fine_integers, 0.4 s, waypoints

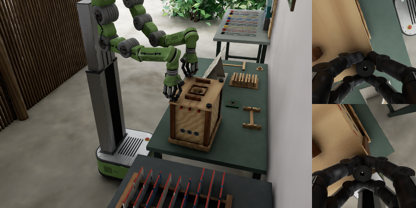R 527 -368 309, 0 1 -100, -55 -84 -1, 0, tips 19 -9 146, 18 5 146, -18 4 144, -18 -5 145. L 551 -67 311, 0 0 -100, -90 44 0, 3, tips 19 11 146, 18 -8 147, -18 -5 146, -18 8 146. Base. Camera 891 -1596 1085, -30 79 -54, 94 33 -4
52651,-36786,30852,-30014,8998,21,0,1885,-870,14591,1842,530,14561,-1842,358,14430,-1842,-494,14493,55138,-6658,31057,-16683,26603,50,306,1904,1099,14580,1842,-807,14656,-1842,-457,14647,-1842,776,14649,0,0,0

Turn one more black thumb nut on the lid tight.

52686,-36807,30979,-22864,21509,-4,0,1891,-358,14356,1842,-326,14147,-1842,-136,14169,-1842,169,14183,55166,-6551,31026,-3076,31267,47,0,1804,600,14380,1842,193,14256,-1842,640,14160,-1842,-351,14153,40,-11,1
